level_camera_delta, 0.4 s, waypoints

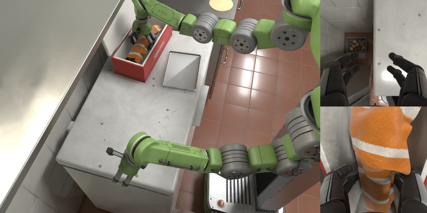R -99 1033 1058, -4 100 2, 92 5 -39, 56, tips 19 -37 146, 18 35 146, -18 38 147, -18 -37 146. L -139 983 368, -33 94 10, 30 0 96, 70, tips 18 43 147, 18 -43 147, -18 -43 147, -18 43 147. Base. Camera 1108, -1 84 55, 100 1 0

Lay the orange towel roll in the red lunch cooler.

R500536500500500501485t500528491i500457484m500456484r500543484 L500500499500500500499t500501500i500500500r500500500 B500500500
